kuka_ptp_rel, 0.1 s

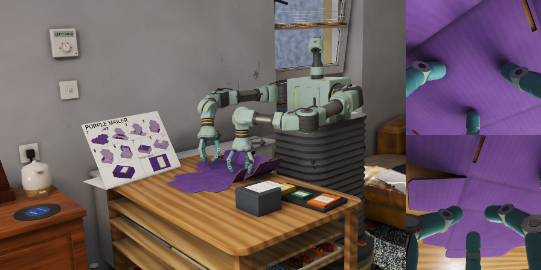R joints 90 25 -91 71 -113 81 125, 656 -106 808, 24 25 -94, 17 94 29, 30, tips 0 -23 146, 20 12 147, -20 11 147. L joints 81 11 -82 76 -138 114 115, 552 19 762, 0 -2 -100, 3 100 -2, 74, tips 0 43 146, 38 -21 146, -42 -25 146. Torso joints 210. Base. Camera 1780 1461 1312, -57 -80 -20, -81 59 -6

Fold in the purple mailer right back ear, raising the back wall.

R: PTP_REL {A1 0.68, A2 -1.79, A3 -1.63, A4 -1.71, A5 -0.34, A6 1.76, A7 -2.24}
R: GRIP(29.7)
L: GRIP(42.7)
L: SET_thumb({thumb_x 0.0, thumb_y -5.8, thumb_z -2.0})
L: SET_index({index_x -7.0, index_y 4.2, index_z -3.2})
L: SET_middle({middle_x 8.0, middle_y 4.2, middle_z -3.1})
